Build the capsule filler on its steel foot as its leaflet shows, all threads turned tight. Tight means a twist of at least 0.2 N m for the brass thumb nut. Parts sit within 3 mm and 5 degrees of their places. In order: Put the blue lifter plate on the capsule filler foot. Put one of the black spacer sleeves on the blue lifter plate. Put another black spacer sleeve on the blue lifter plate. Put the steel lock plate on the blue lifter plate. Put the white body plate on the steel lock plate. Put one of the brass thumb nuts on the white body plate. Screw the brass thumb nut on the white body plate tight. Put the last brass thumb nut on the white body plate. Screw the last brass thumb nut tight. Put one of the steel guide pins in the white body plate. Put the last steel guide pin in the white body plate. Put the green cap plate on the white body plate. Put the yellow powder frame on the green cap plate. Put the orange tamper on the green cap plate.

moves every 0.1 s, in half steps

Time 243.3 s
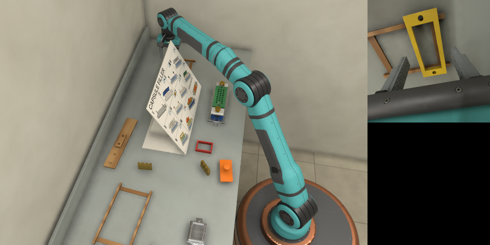C551 R482787590500600500402500518072

hold
hold
hold
R502512498
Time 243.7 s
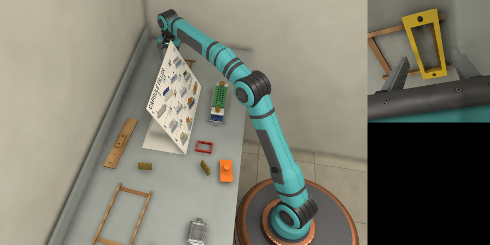C551 R482788590500600500402500518072

R502526498
R502536498
R504534497
R504520497
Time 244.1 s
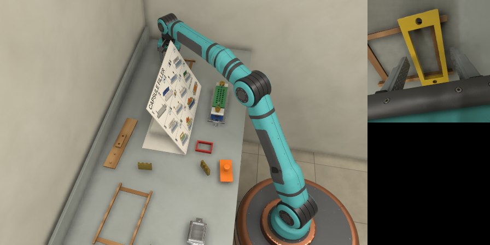C551 R482794590500600500402500518072

R504508497
hold
R502498500500500500475
hold
